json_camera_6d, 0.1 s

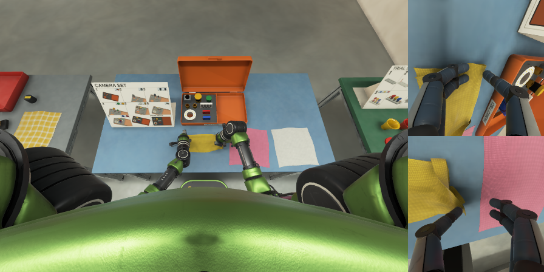R 136 51 939, 24 35 91, 97 -12 -21, 49, tips 0 -34 146, 12 32 147, -12 32 147. L -112 15 990, 0 -12 99, -13 -98 -12, 24, tips 0 21 145, 12 -20 146, -12 -20 146. Base. Head 0 69. Camera 953, 0 -36 -93
{"right": {"position": [0.136, 0.051, 0.939], "rotation": [-0.038, -0.930, 0.367, 0.969, -0.124, -0.214], "gripper": 0.049, "thumb": [0.000, -0.034, 0.146], "index": [0.012, 0.032, 0.147], "middle": [-0.012, 0.032, 0.147]}, "left": {"position": [-0.112, 0.015, 0.990], "rotation": [-0.992, 0.125, 0.020, -0.126, -0.985, -0.120], "gripper": 0.024, "thumb": [0.000, 0.021, 0.145], "index": [0.012, -0.020, 0.146], "middle": [-0.012, -0.020, 0.146]}, "base": [0.000, 0.000, 0.000], "head": [0.000, 1.199]}

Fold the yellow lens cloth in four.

{"right": {"position": [0.130, 0.049, 0.939], "rotation": [-0.038, -0.929, 0.367, 0.972, -0.120, -0.202], "gripper": 0.049, "thumb": [0.000, -0.033, 0.146], "index": [0.012, 0.033, 0.147], "middle": [-0.012, 0.033, 0.147]}, "left": {"position": [-0.113, 0.015, 0.987], "rotation": [-0.992, 0.125, 0.019, -0.126, -0.986, -0.110], "gripper": 0.028, "thumb": [0.000, 0.021, 0.145], "index": [0.012, -0.026, 0.148], "middle": [-0.012, -0.020, 0.146]}, "base": [0.000, 0.000, 0.000], "head": [0.000, 1.197]}
